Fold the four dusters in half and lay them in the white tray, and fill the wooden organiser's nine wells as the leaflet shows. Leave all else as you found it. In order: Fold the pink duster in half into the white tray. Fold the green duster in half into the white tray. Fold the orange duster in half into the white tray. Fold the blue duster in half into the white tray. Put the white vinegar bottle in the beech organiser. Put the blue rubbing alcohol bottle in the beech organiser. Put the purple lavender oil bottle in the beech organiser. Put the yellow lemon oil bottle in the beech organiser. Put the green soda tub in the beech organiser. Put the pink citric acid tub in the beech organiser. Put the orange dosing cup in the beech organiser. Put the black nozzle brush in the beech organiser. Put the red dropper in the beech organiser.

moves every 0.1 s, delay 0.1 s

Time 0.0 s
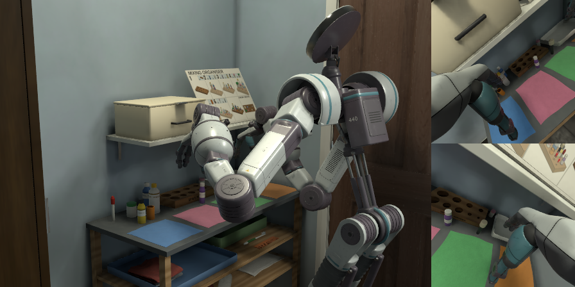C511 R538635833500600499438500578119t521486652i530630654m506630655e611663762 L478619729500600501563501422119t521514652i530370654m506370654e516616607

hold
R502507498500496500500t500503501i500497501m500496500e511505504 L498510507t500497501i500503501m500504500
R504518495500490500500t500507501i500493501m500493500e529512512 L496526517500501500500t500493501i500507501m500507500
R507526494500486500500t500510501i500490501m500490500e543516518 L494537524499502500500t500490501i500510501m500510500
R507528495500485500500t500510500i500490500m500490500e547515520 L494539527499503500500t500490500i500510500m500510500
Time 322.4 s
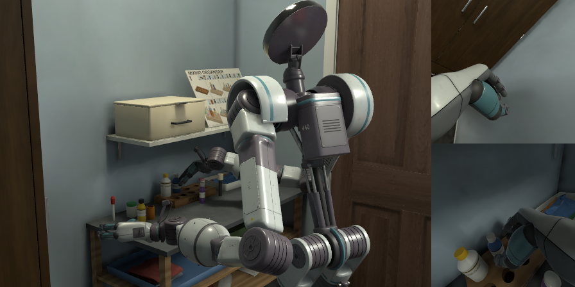C511 R462662825428569503504500600053t522521653i530595654m506595655e610646775 L406660663423517562564508577022t521463654i530420655m506421655e535640564

R519490491500508499500e508505495
R520488489500509499500
R520489489500510498500
R520493484499511498500
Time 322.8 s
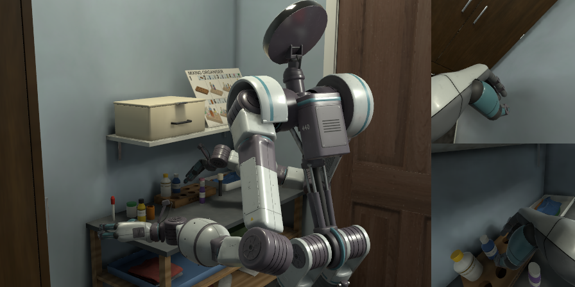C511 R470658822429570511515500599053t522521653i530595654m506595655e614648773 L406660663423517562564508577022t521463654i530420655m506421655e535640564

R519495481499512498500e497510486
R519497479499513497500e495510486
R519497479499513497500e494509486
R516500483500510498500
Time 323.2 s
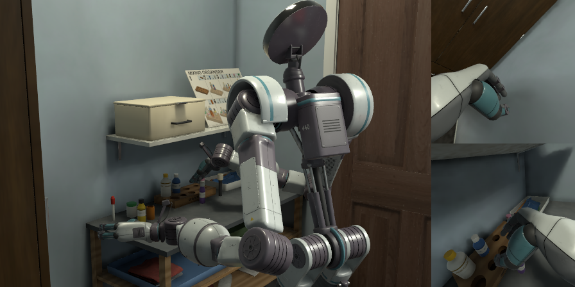C511 R478656814435572522532500595053t522521653i530595654m506595655e614653767 L406660663423517562564508577022t521463654i530420655m506421655e535640564

R513504489500507498500
R511507492499505498500
R510507491499504499500
R511507491500504499500
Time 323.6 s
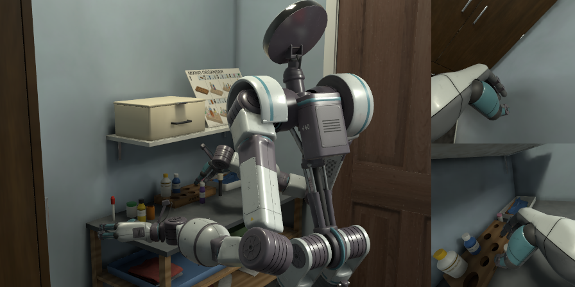C511 R484658810439574528542500591053t522521653i530595654m506595655e614656762 L406660663423517562564508577022t521463654i530420655m506421655e535640564

R510506492500503499500e505503495
R506504495500502500500e503501499
R502502498500501500500
R501501500
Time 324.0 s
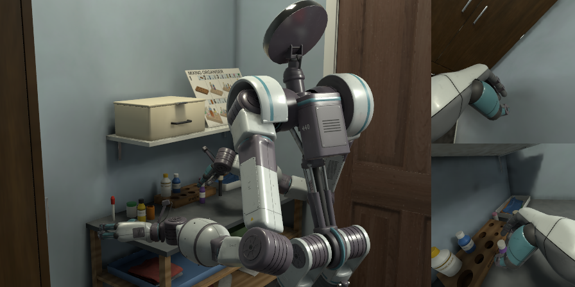C511 R488660807440574530545500589053t522521653i530595654m506595655e616657760 L406660663423517562564508577022t521463654i530420655m506421655e535640564

hold
hold
R500500500
R499503501t500504500i500497500m500496500
R498509502t500506500i500495500m500495500
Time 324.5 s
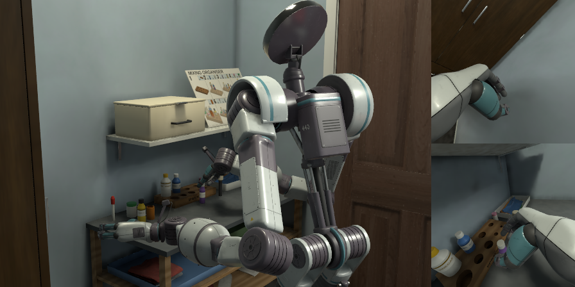C511 R488660807440574530545500589053t522521653i530595654m506595655e616657760 L406660663423517562564508577022t521463654i530420655m506421655e535640564

R498513503m500495500
R498514503t499500500i499500500m500499500
R498514504t500503500i500498500m500498500
R498514504t500499500i500499500
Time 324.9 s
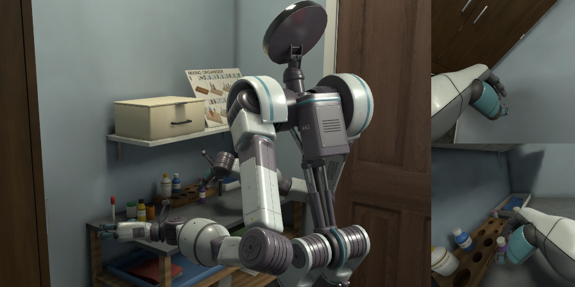C511 R487665808440574530545500589044t521526653i530591654m506590655e616658759 L406660663423517562564508577022t521463654i530420655m506421655e535640564

R498511503t500501500e501499501
Rt500506499i500496499m500497499
Rt499500500i500499500m500499500
Rt500504500i500497500m500499500
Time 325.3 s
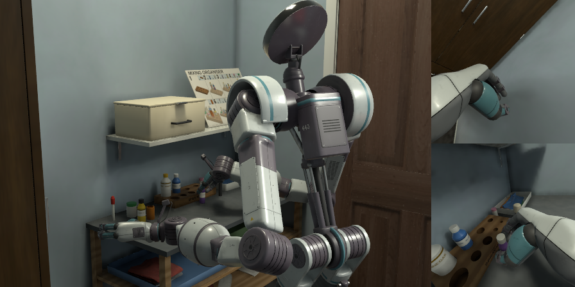C511 R486669809440574530545500589038t521529653i530587654m506587654e616658759 L406660663423517562564508577022t521463654i530420655m506421655e535640564

Rt500498501i500501501m500501501
Rt500502500i500499500m500497500
Rt500504500i500496500m500495500
Ri500495500m500494500
Rt500504500i500496500m500495500
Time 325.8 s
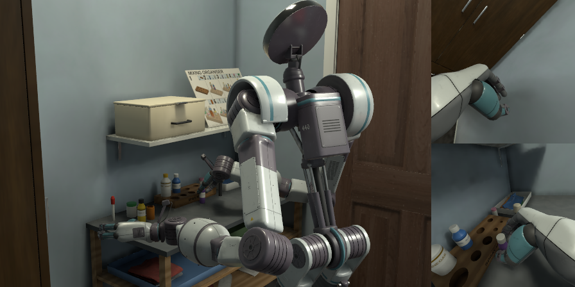C511 R486669809440574530545500589032t521532653i530584654m506583655e616658759 L406660663423517562564508577022t521463654i530420655m506421655e535640564

Rt500503500i500495500m500495500
Rt500503500i500495500m500495500
Rt500503500i500495500m500495500
Rt500499500i500495500m500499500
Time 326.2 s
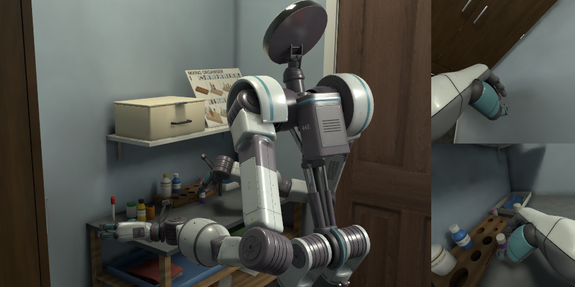C511 R486668809440574530545500589023t522535653i530579655m506578655e616658759 L406660663423517562564508577022t521463654i530420655m506421655e535640564

Rt500501500i500499500m500499500
Rt500506499i500498499m500498499
Rt501511497i500496498m500496498
Rt500509498
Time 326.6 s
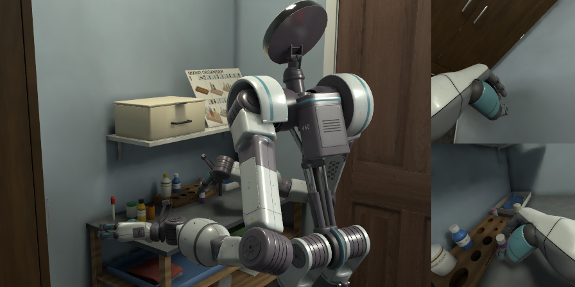C511 R486668809440574530545500589021t522535653i530577655m506577655e616658759 L406660663423517562564508577022t521463654i530420655m506421655e535640564

Ri500495499
hold
Rt500508498
hold
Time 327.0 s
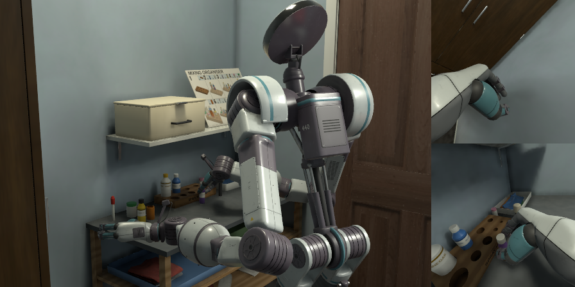C511 R486668809440574530545500589020t522536653i530577655m506576654e616658759 L406660663423517562564508577022t521463654i530420655m506421655e535640564

hold
R500495500
R499490500
R499486500
R499487500
